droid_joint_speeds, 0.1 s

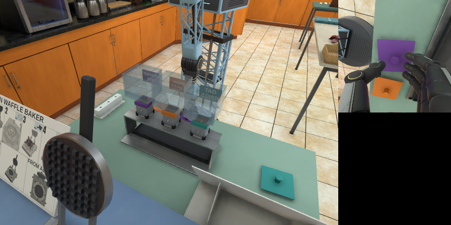R joints -33 73 4 119 21 -12 -11, 407 268 75, -1 0 -100, 91 41 -1, 47, tips 0 -36 176, 30 34 178, 0 34 178, -30 34 178. Torso joints 784. Camera 1123 800 732, -58 -54 -61, -69 72 2

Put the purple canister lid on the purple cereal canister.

[0.01, 0.19, 0.01, -0.15, -0.02, -0.04, 0.00, 0.69, 0.000, 0.012, 0.000, 0.000, 0.000, 0.000, 0.000, -0.012, 0.000, 0.000, 0.000, 0.000, 0.001]
